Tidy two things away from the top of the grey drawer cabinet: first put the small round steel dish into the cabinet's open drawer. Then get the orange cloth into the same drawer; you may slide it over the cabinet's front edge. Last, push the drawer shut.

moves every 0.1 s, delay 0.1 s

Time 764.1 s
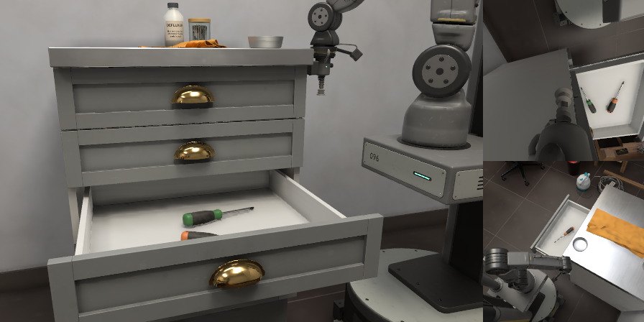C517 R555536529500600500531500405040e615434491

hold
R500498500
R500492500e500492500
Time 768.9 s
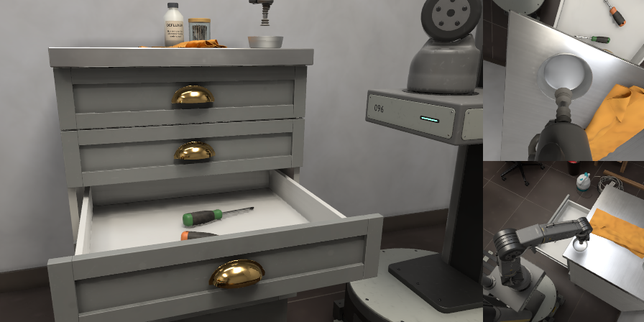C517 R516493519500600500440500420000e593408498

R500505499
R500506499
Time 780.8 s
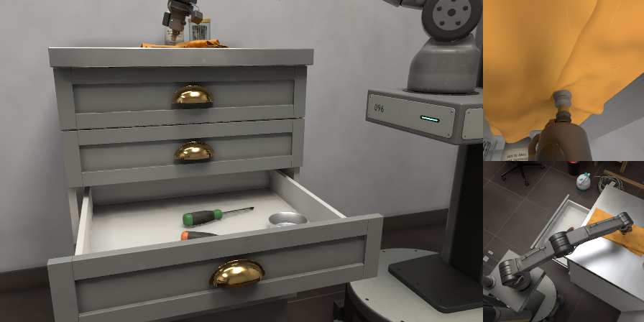C517 R453506542473596510441492419040e549445515

R511501465
R511502465
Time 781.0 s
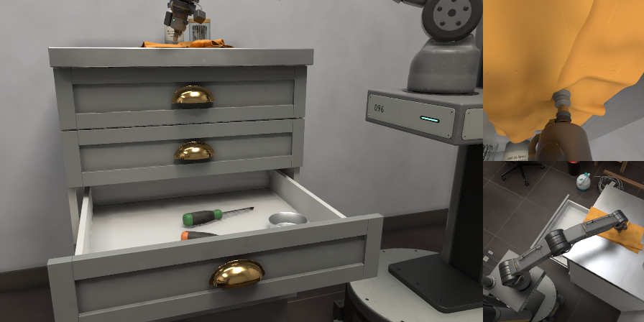C517 R455506536473596510441492419040e552440513

R511502465
R511502466
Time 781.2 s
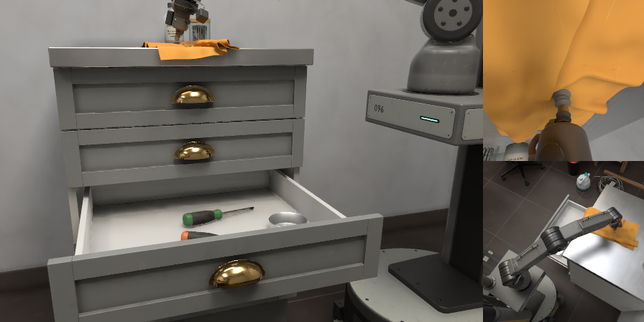C517 R458506529473596510441492419040e554435509

R511502466
R511502465
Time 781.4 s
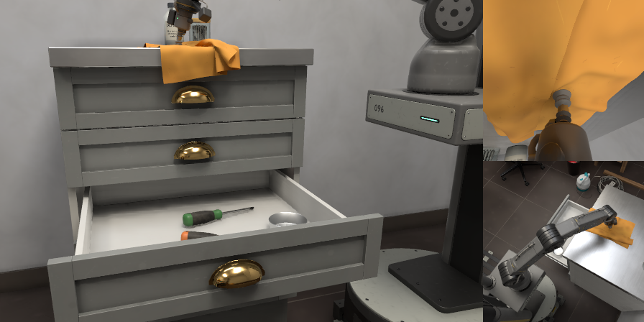C517 R461506520473596510441492419040e556432506

R511502465
R511502465
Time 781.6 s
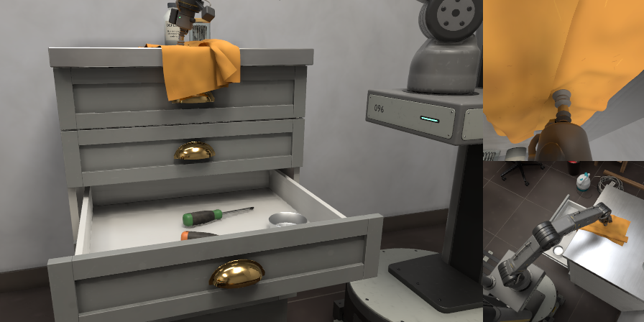C517 R463506514473596510441492419040e558429502

R511501466
R511502465
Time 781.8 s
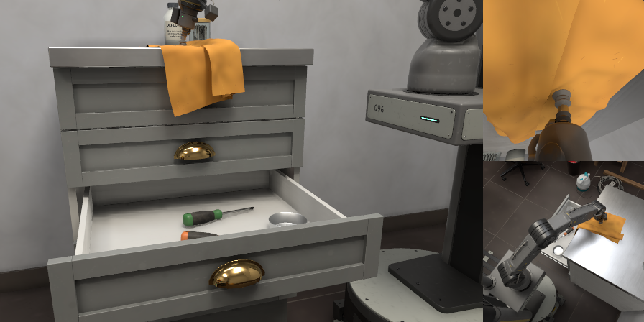C517 R465506507473596510441492419040e560427499

R511502465
R511501465
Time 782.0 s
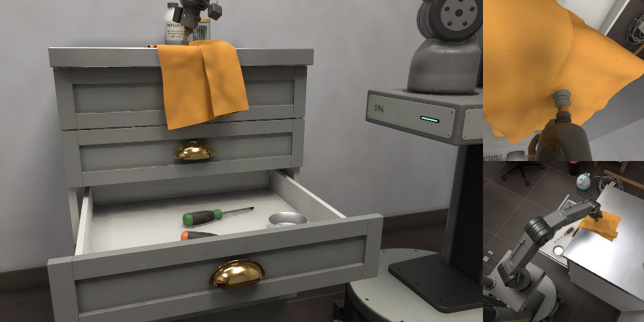C517 R468506497473596510441492419040e562425495

R511502466
R512502466
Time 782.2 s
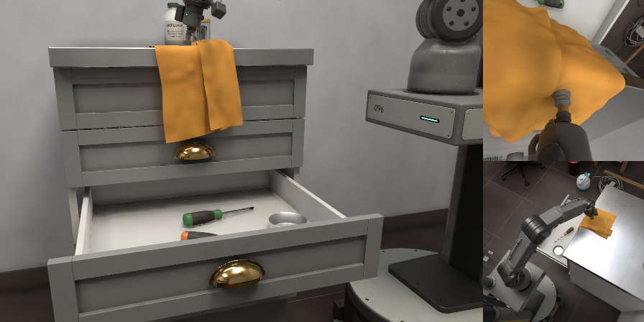C517 R470506492473596510441492419040e563423492

R512502465
R511502465
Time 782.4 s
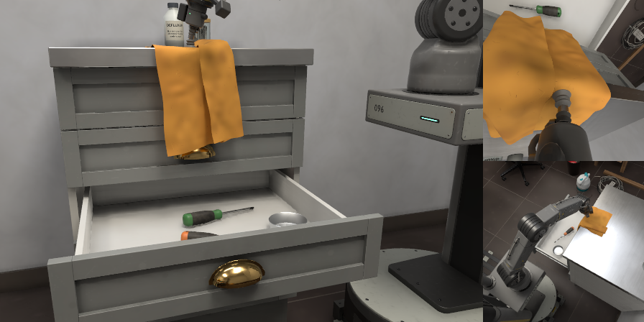C517 R473506484473596510441492419040e565422489

R511502465501500501500
R512501465503500502500e507495485
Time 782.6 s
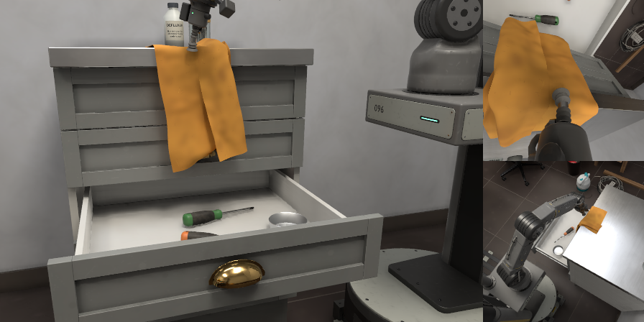C517 R475507477472595511441492419040e566421485

R516506462507501503500
R521514460510502504500
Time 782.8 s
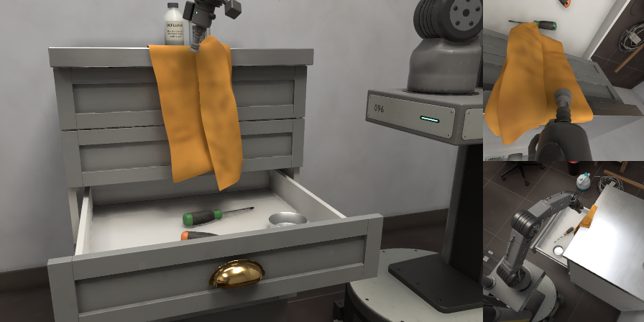C517 R479508469470594516441495419040e568420481

R526522461509502504500
R528527464507502504500
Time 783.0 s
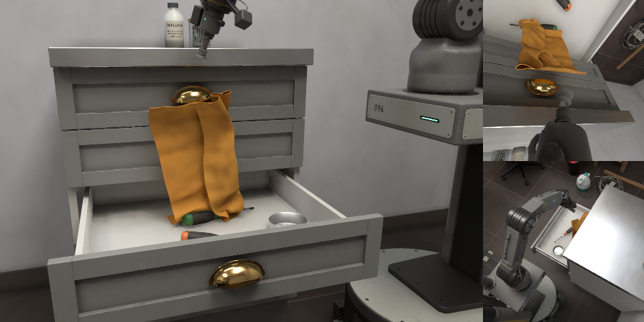C517 R484513460467592523440499420040e570420473

R528530466507502503500
R529531466507502503500
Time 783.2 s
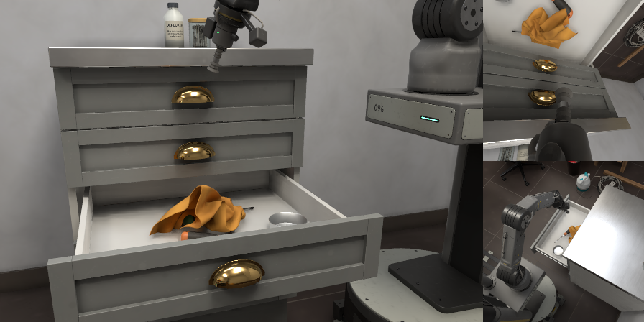C517 R491520452465589528439501421040e571422466

R529531467507502503500
R529531467507502503500
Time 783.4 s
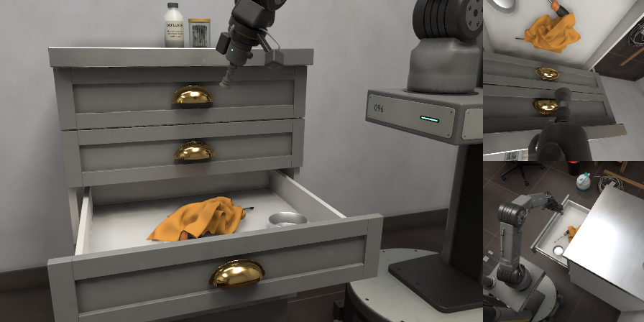C517 R497526445464587534438504422040e572424458

R529532467508502504500e504518464
R529532467508501504500
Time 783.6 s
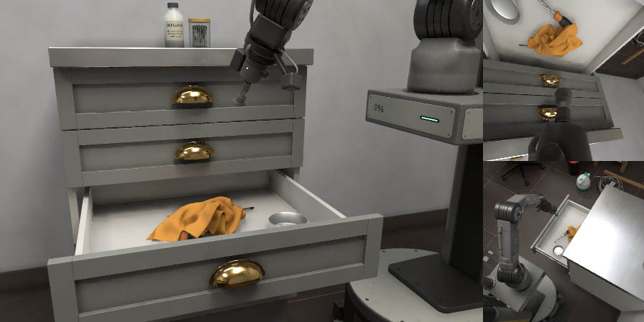C517 R504534437462584539436507423040e573428450

R529532467508501504500
R529532468508502503500
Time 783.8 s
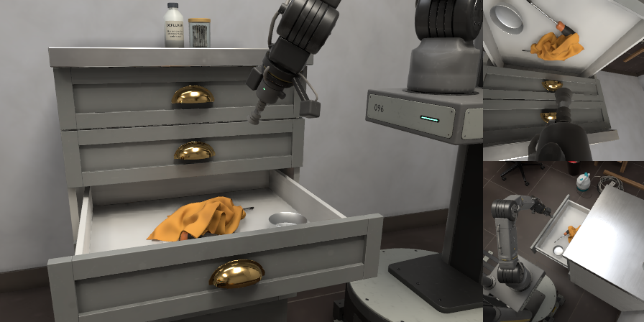C517 R510541430459580545435510424040e575434441

R529532468507502503500
R528534469507502504500
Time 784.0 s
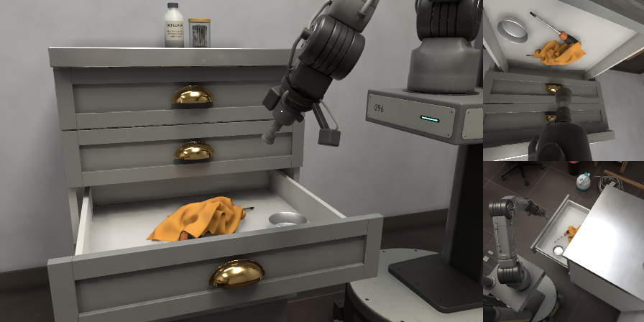C517 R517548423458576550434512426040e577441433

R526537471508502504500
R522541475508502503500
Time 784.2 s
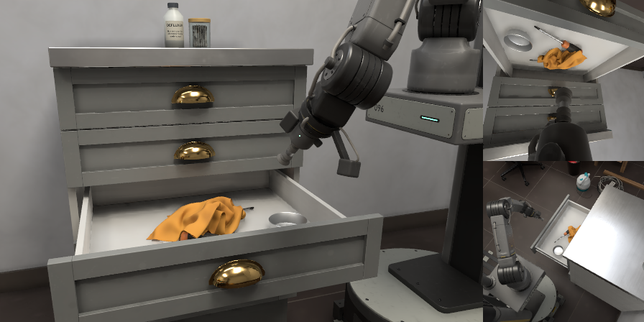C517 R523556416457571555432515428040e579450426

R518545480508502504500
R514549485509501504500
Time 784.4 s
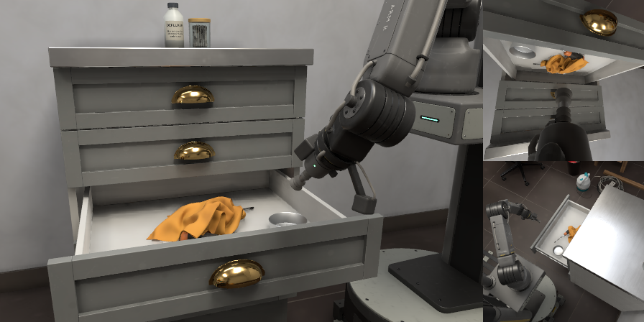C517 R527566412456566560431517430040e581461419

R508552492508501504500
R503553498507502504500e497563491
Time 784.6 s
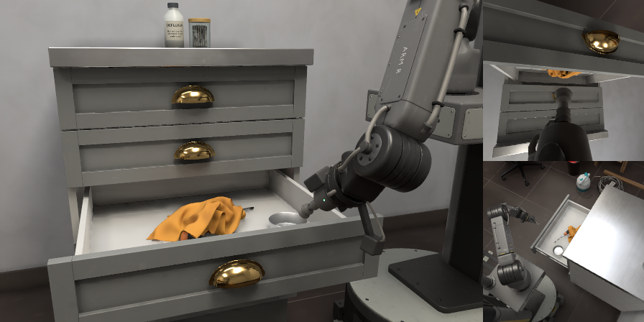C517 R529578410454561565429520432040e582475415

R500552502507501503500
R499548504506501502500
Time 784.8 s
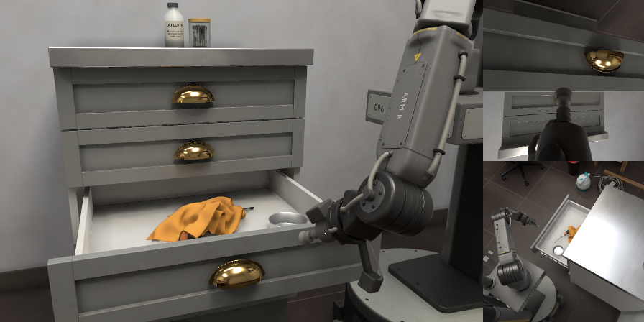C517 R529589410454556569428522434040e581489415

R498535506505501503500
R497521507504500502500
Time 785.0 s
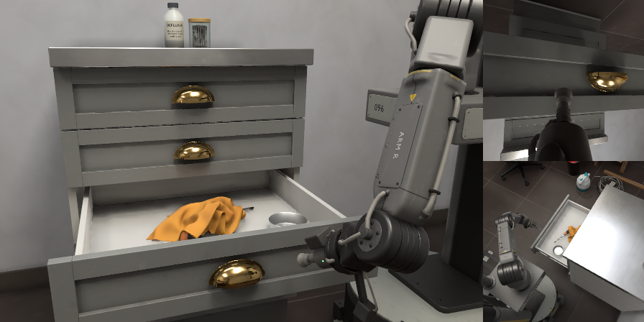C517 R529598411454551572426523436040e581500416

R499509504502500501500
hold
